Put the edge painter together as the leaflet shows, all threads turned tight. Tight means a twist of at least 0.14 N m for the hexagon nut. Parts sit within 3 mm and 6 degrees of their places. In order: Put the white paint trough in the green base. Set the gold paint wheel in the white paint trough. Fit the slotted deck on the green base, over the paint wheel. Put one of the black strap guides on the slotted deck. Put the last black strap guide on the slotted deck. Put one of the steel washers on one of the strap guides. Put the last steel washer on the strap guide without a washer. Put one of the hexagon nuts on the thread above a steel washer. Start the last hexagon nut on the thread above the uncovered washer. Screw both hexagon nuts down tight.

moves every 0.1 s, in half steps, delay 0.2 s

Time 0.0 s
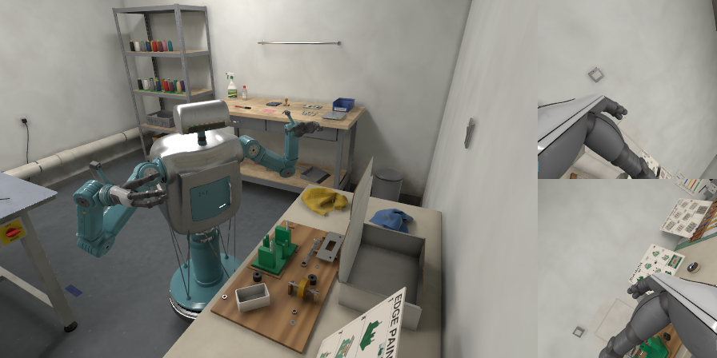C527 R420596437590483541543508410096t515488623i521606624m504606625e341668464 L534591547467483407406520529096t515512623i521394624m504394625e519672628

hold
R499496502 L500496500
R499486502e493484503 L499486502e501490498
R498472503e489468507 L498474503e497478498
R498462503498500499500e489456510 L497462505498500499500e495466501
R499456502e489450507 L498454503e499456502
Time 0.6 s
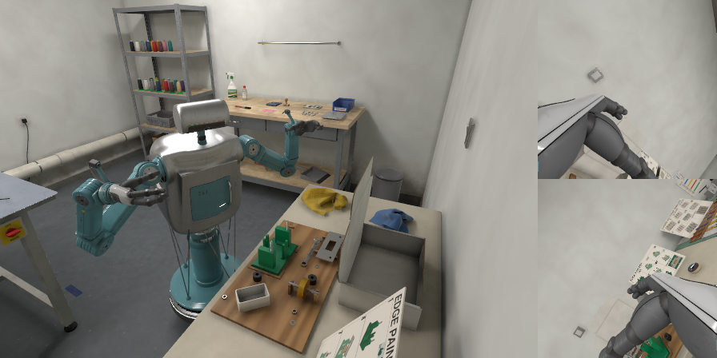C527 R420594437589483541543508410096t515488623i521606624m504606625e340666464 L534589547467483407406520529096t515512623i521394624m504394625e520670628

R498446499e487440502 L500446500e507446504
R498450499e491444504 L500450500e505448503
R499456502e493452508 L500458500e498456503
R500460500e495454509 L500460500e495460501
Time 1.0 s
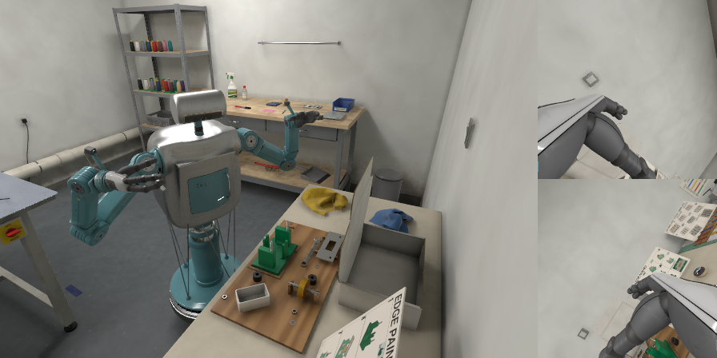C527 R419584438589483541543507410096t515488623i521606624m504606625e338655465 L533578548467482407407521529096t515512623i521394624m504394625e520661628

R500456500e494450506 L500456500e498454503
R500458500e494452506 L500458500e498456503
R500462500e496456507 L500462500e496460502
R501462498e496456507 L500462500e496460502
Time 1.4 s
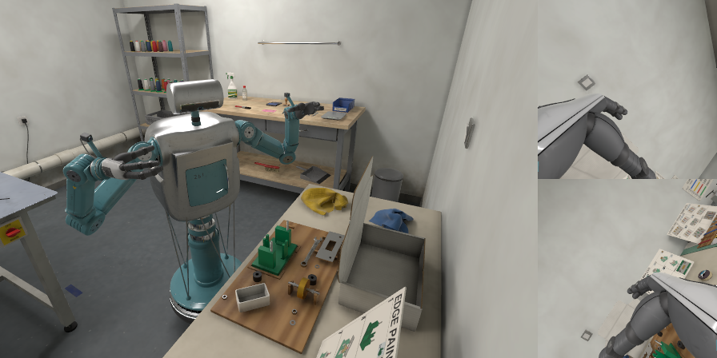C527 R419574438589483541543507410096t515488623i521606624m504606625e337645467 L533569548467482407407520529096t515512623i521394624m504394625e520651629

R501460498e497454505 L500460500e497458501
R500458500e497454505 L501458498e497456501
R500460500e498456508 L501460498e495458501
R501458498e497452505 L501458498e497456501
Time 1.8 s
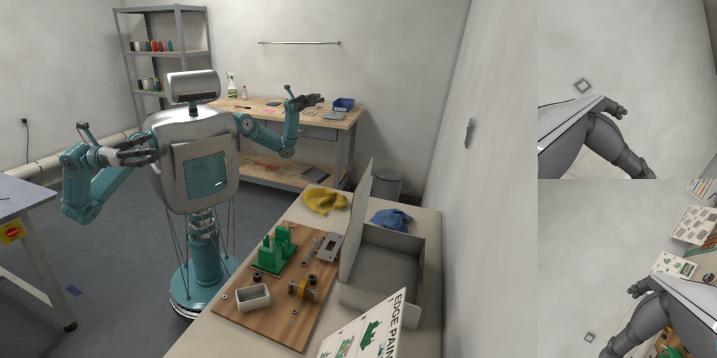C527 R419566438589483541543507410096t515488623i521606624m504606625e336635468 L533561548467482407407520529096t515512623i521394624m504394625e519642629

R501460498e497454505 L500460500e497458501
R501462498e497456505 L501462498e497458501
R501464498e497458505 L503462499502500501500e497460498
R501468498502500501500e498460508 L503468499e492464498
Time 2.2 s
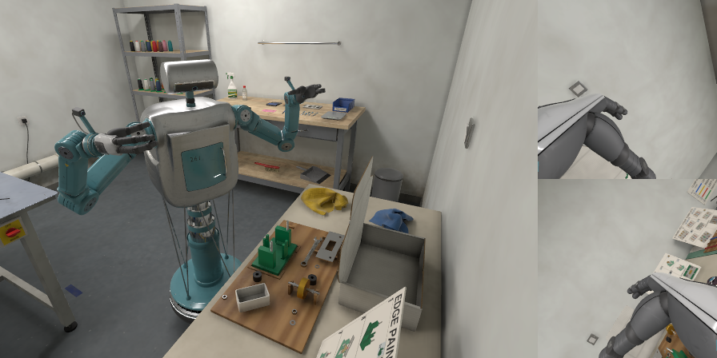C527 R419557437589483541543507410096t515488623i521606624m504606625e335625469 L533552548467482407407520529096t515512623i521394624m504394625e518633630

R501478498e498468511 L501478498e488476497
R503490499e499482506 L501490498e492488498
R503498499 L501498498e499498497
hold
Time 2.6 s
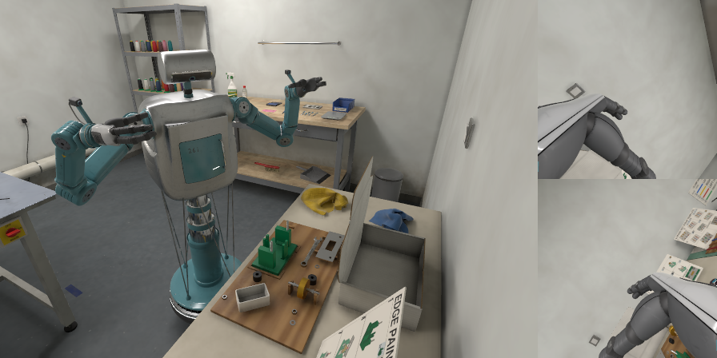C527 R419551437589483541543508410096t515488623i521606624m504606625e335617471 L534546547467483407407520530096t515512623i521394624m504394625e517626629

hold
hold
R498498499
B502497502
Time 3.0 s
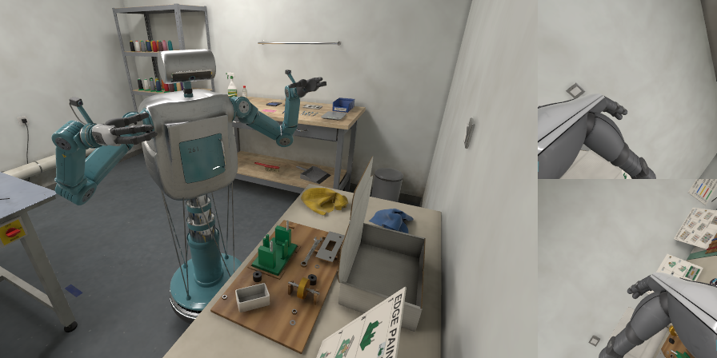C527 R420551437589483541543508410096t515488623i521606624m504606625e335617471 L534546547467483407407520530096t515512623i521394624m504394625e517626629

B506490506
B512481511
B519473515
B524465520
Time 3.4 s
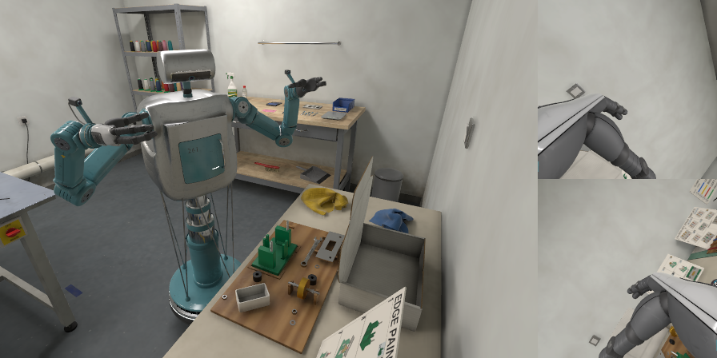C527 R421551435589483542544508411096t515488623i521606624m504606625e335617468 L533546546468483407406520528096t515512623i521394624m504394625e516626628

B529459524
B532453528
B535449530
B537447531
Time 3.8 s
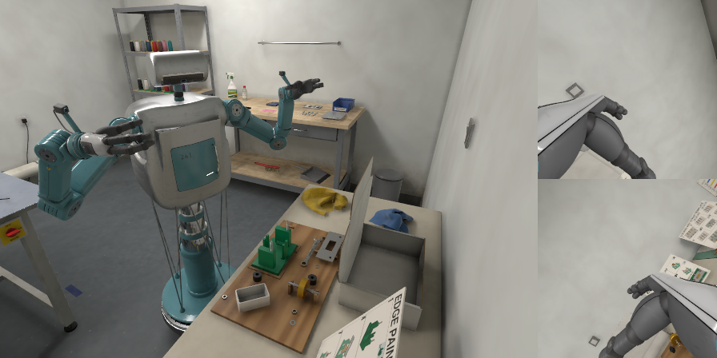C527 R424551417586483548550508414096t515488623i521606624m504606625e336617447 L529546536474483405405520522096t515512623i521394624m504394625e507626617

B538446532
R502500501 B538446532
B537447531
B535450530
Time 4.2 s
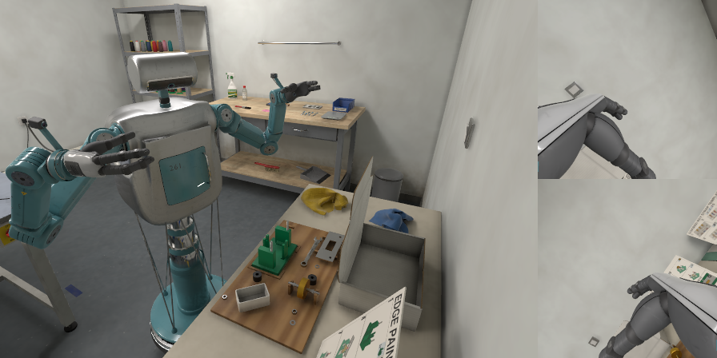C527 R432551391581483556558508419096t515488623i521606624m504606625e341616414 L525546520484483403403520513096t515512623i521394624m504394625e495626600

B532455527
B527460524
B522467520
B517474515
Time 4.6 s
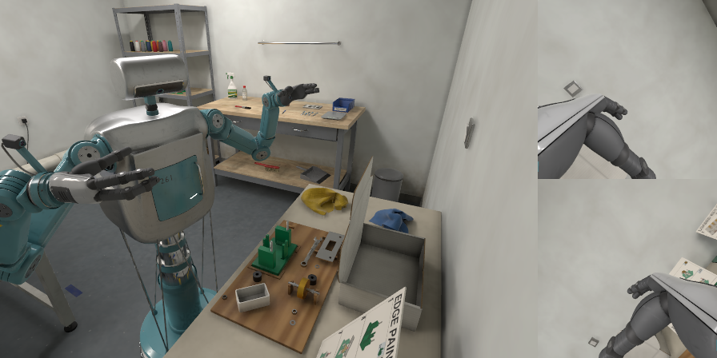C527 R441551369576483563565508424096t515488623i521606624m504606625e349617383 L522546505492483402402520504096t515512623i521394624m504394625e485626582

B512483510
B506491505
L501500504
hold
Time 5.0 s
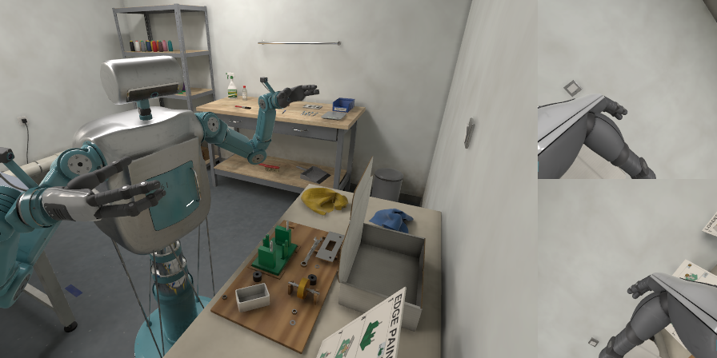C527 R446552359573483566568508427096t515488623i521606624m504606625e354617367 L521546498496483401402520500096t515512623i521394624m504394625e481626572

hold
hold
hold
hold
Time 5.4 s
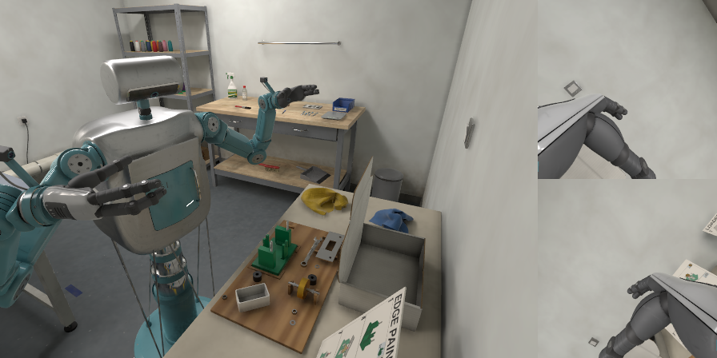C527 R445551360573483566568508427096t515488623i521606624m504606625e354617366 L521546499496483402402520500096t515512623i521394624m504394625e481626572

hold
Lm500502500
Li498500500m500519499
Li496500500m500544485
Li495500500m501555462
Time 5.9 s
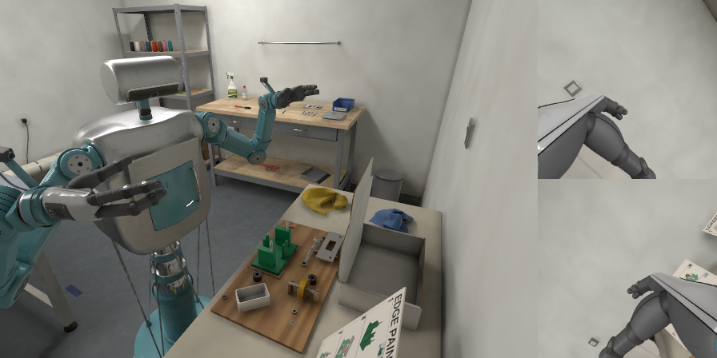C527 R445551359573483566568508427096t515488623i521606624m504606625e354617366 L521546499496483402402520500096t515512623i521394624m504395625e481626572

Lm502542456
Li498500500m502519468
Lm501505486
Lm500502493
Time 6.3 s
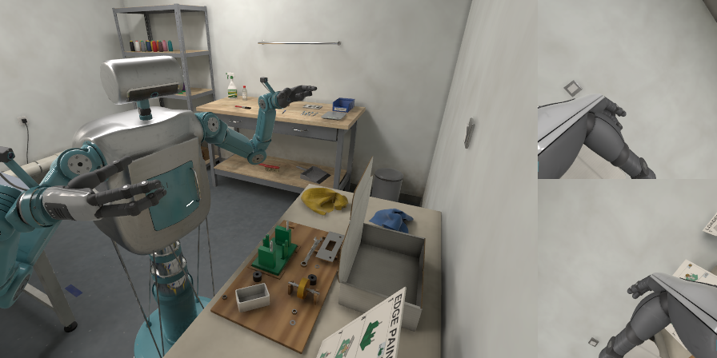C527 R445551359573483566568508427096t515488623i521606624m504606625e354617366 L521546499496483402402520500072t515512623i516396624m505454586e481626572

Lm500500495
Rm500498500
Ri498500500m500481499
Ri496500500m500456485
